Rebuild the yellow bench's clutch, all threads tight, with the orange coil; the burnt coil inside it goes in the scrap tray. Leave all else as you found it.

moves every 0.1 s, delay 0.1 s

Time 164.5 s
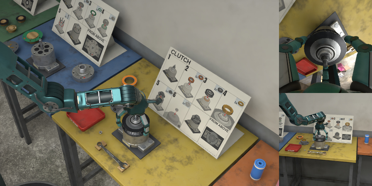C547 R493814501500600500457500410112t500437653i556533653m444532653e420752479

Ri496498500m499500500
Rt500503501i493496501m507496501
Rt500517500i478488499m522487499
Rt500529498i465480494m536479494
Rt500529497i461478492m539477492
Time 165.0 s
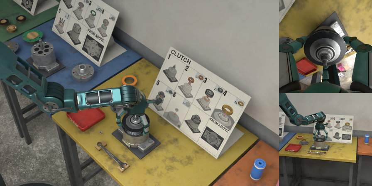C547 R493814501500600500457500410106t500438653i553530653m446531653e420752479

hold
hold
Rm539478492
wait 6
R500495501
R500489501
R501481501
R500474500
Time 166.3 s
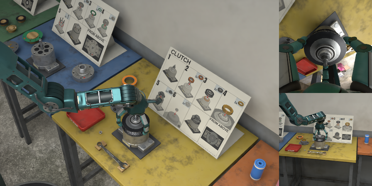C547 R493813501500600500457500410106t500439653i552530653m446531653e420752479

R500467501
R500467501i461479492m539479492
R500470500i461479492m540479492
R500473500i461479492m540479492
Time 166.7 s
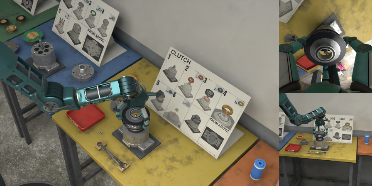C547 R493802501501600500457500410106t500439653i552530653m446531653e420752479

R501478500i461479492m540479492
R500486500i461479492m540479492
Ri461479492m540479492
Ri461479492m540479492
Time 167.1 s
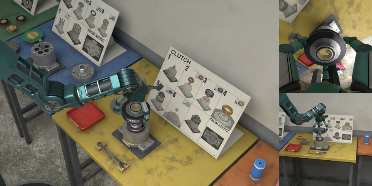C547 R494794501500600500457500410106t500439653i552530653m446531653e421751479

Ri461480492m540479492
Ri461480492m540479492
Ri461480492m540479492
Ri461480492m540479492
R499496499i461480492m540480492
R498496499i461480492m540480492
Ri461480492m540480492
